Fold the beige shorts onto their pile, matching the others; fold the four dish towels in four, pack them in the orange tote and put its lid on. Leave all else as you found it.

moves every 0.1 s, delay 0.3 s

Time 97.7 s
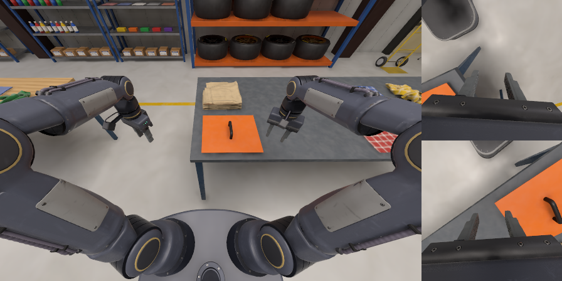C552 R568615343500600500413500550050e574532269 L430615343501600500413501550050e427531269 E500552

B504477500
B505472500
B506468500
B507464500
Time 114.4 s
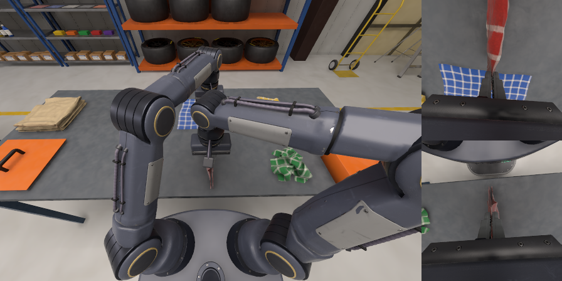C552 R499607310501600500400501498003e563529268 L498607373499600500400499498002e467545301 E500552

hold
hold
hold
hold
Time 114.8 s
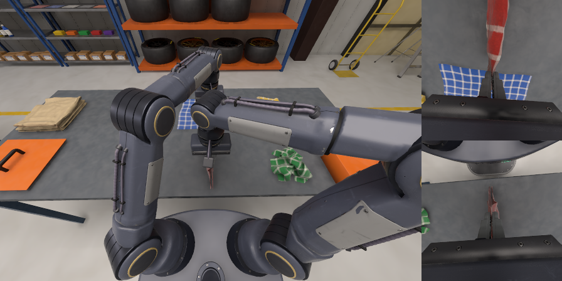C552 R499607310501600500400501498003e563529268 L498607373499600500400499498002e467545301 E500552

hold
hold
hold
hold
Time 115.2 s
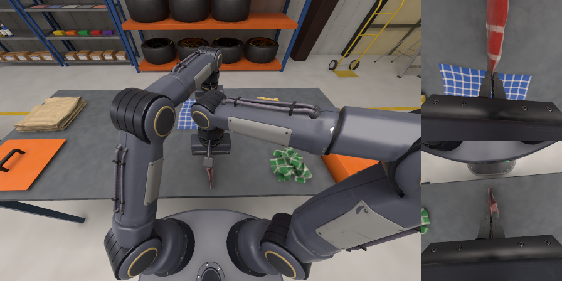C552 R499607310501600500400501498003e563529268 L498607373499600500400499498002e467545301 E500552

hold
hold
hold
R503506499 L504506500
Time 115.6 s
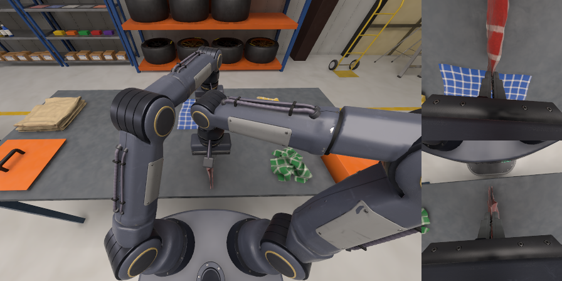C552 R499607310501600500400501498003e563529268 L498607373499600500400499498002e467545301 E500552

R507513499 L509512500
R510516499500501501500 L512516500
R512516499 L513516500
R513516499 L514517500
R514516499500500501500 L514516500
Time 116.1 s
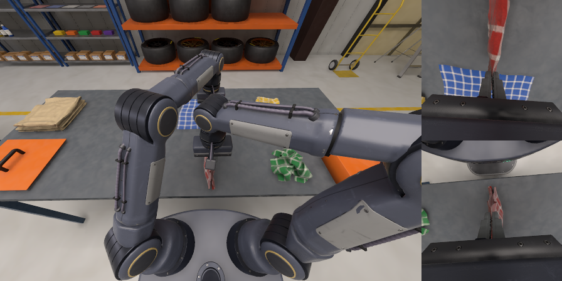C552 R501610310501600500400501498003e563529267 L500610373499600500400499498002e468546301 E500552

R515517499 L515517499
R517517499500500501500 L517517499501500501500
R518517499500500501500 L518517499
R519517500500500501500 L519517500500500501500
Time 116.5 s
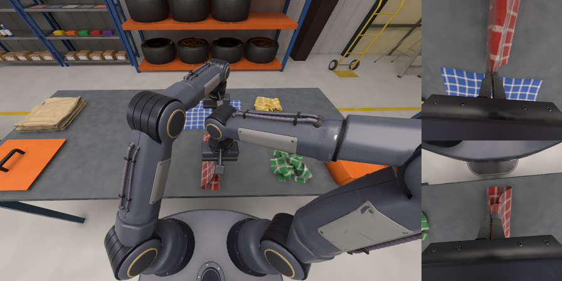C552 R507617310499600500400499499003e565530266 L506617373499600500400499498002e472548303 E500552

R519518500500500501500 L519518500500500501500
R519518499500500501500 L519518500500500501500
R520518499500500501500 L520517499
R520517499500500501500 L519517499500500501500
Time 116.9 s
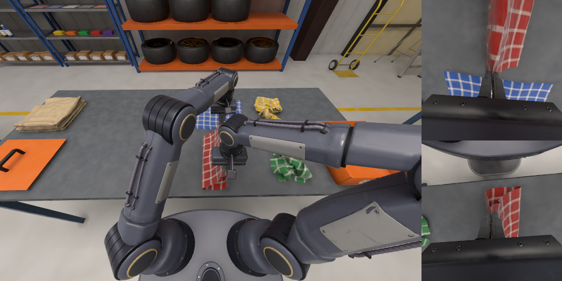C552 R514625310497600500400497498003e568530265 L514625373498600500400498498002e477552305 E500552

R519517499500500501500 L519517500
R518517499500500501500 L518517500501500502500
R518516499500500501500 L518516500
R517515499500500502500 L517515500500500502500
